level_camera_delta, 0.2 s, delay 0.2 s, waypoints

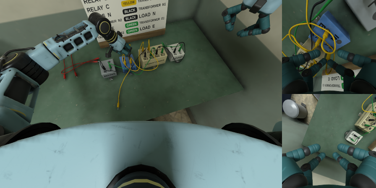R 333 268 347, 0 100 0, -73 0 68, 33, tips 19 -24 109, 19 24 109, -19 17 131, -19 -17 131. L -90 490 462, 34 92 20, -82 19 53, 32, tips 19 24 109, 19 -24 109, -19 -13 131, -19 3 126. Base. Head 0 68. Camera 592, 0 93 38, 100 0 0

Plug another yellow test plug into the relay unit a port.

R500500500500501500500i500500500m500500500r500500500 L499506500499500500499t500500500i500500500m500515493r500486492 B500499500 E500500
